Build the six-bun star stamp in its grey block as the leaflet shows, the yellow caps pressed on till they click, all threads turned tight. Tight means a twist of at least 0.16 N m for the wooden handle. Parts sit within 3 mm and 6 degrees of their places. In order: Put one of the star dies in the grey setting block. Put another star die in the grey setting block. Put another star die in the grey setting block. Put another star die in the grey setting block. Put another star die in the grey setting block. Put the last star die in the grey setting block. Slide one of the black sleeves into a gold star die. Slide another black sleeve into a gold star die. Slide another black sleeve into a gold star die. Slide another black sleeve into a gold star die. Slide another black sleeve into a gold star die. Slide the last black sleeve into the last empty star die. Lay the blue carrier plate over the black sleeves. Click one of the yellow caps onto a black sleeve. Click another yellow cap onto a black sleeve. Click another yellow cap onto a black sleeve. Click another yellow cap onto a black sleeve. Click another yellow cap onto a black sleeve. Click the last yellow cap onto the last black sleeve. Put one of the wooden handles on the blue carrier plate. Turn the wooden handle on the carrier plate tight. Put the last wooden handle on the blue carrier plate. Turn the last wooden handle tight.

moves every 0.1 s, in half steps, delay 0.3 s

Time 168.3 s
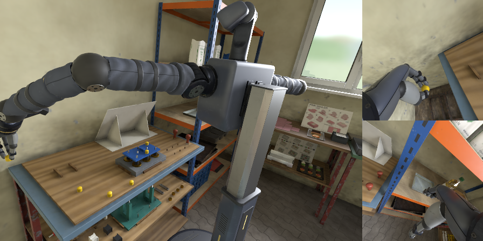C519 R589562586500600500435500576096t515488623i521606624m504606625r487607622l472604602e673524526 L354602397500600500592501462011t515468624i525444625m506441625r490458556l478458551e444516371

L555486569500528500500
L563494580500532500500
L565502582500532500500
L564508584500534500500
L567508583500534498500
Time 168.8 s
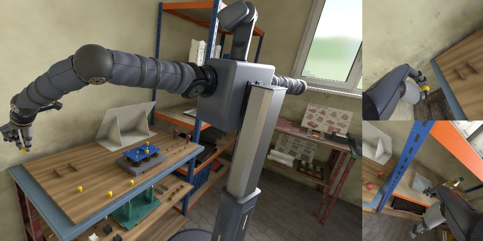C519 R589562586500600500435500576096t515488623i521606624m504606625r487607622l472604602e673524526 L364598409499600500585501447011t515468624i525444625m506441625r490458556l478458551e447511369

L569510581500534498500
L569510579500534498500
L569508581502534500500t503483494i497510496m500510495r499499500
L571508579502534500500
L576510576500534498500
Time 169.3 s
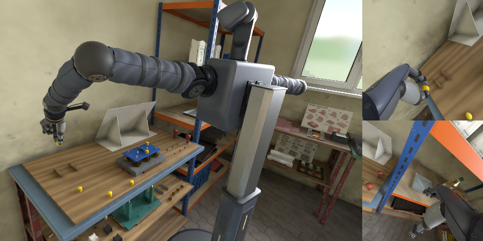C519 R589562586500600500435500576096t515488623i521606624m504606625r487607622l472604602e673524526 L382600431500600500564500423010t515468624i525444625m506441625r490458556l478458551e447509368

L576510572500534498500
L579510570500534500500
L579510568500534500500
L583512567500534498500
L584514563500534498500
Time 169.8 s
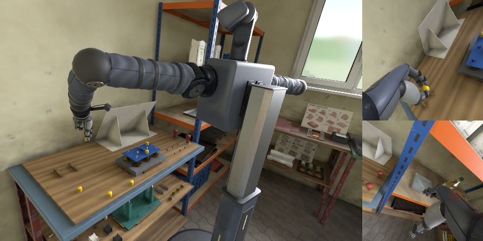C519 R589562586500600500435500576096t515488623i521606624m504606625r487607622l472604602e673524526 L402603452499600500536500407011t516469624i524444625m506441625r490457556l478458551e445514370

L586518559500532500500
L587520555500532500500
L589520553500532500500
L589522552502530500500
L589524552502530498500
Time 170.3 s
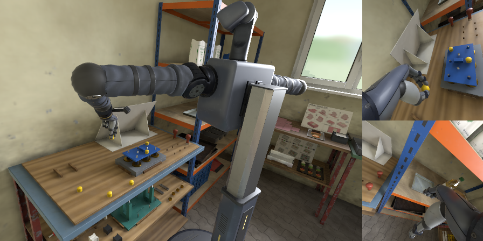C519 R589562586500600500435500576096t515488623i521606624m504606625r487607622l472604602e673524526 L424607470500600500505500400011t516469624i524444625m506441625r490457556l478458551e441523375

L590526550500530498500
L590528548500530500500
L590530546500528500500t501482494m500508496
L588530545500528500500e496560556
L585532543500528500500
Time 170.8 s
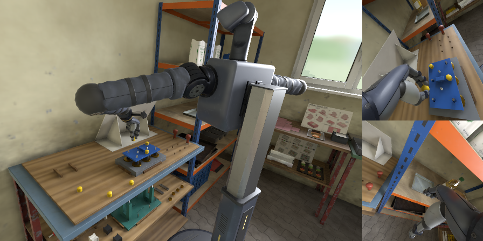C519 R589562586500600500435500576096t515488623i521606624m504606625r487607622l472604602e673524526 L449613484500600500476500403011t516469624i524444625m506441625r490457556l478458551e437538384

L573532537500524500500
L560530529500518500500
L540524518500512500500
L525520510500508498500
L512512504
